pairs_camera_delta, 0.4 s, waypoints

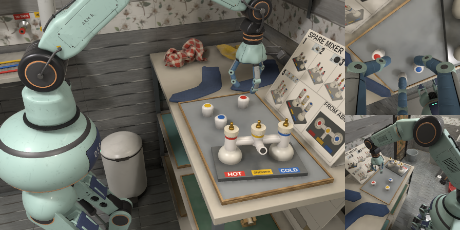R 252 -100 1031, 5 84 54, -75 39 -53, 52, tips 0 -34 146, 29 17 146, -29 17 147. Base. Camera 645, -6 -84 -54

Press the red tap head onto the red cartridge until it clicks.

position x=+9 y=-2 z=+100 rotation rx=+0.3 ry=+0.1 rz=-0.1 thumb thumb_x=+0 thumb_y=+0 thumb_z=+0 index index_x=+1 index_y=+0 index_z=+0 middle middle_x=+0 middle_y=+0 middle_z=+0
